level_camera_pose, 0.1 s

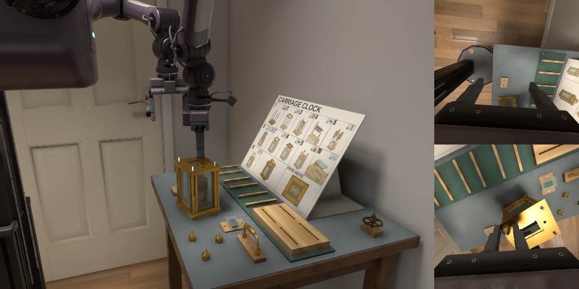R -48 260 814, 0 100 -1, 6 0 -100, 24. L -153 189 971, 0 100 0, 95 0 33, 91. Base. Camera 411, 0 28 96, 100 0 0
R488565453500600499506500400024 L462547493500600500595500533091 B500500500

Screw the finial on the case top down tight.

R488565453500600499473499404000
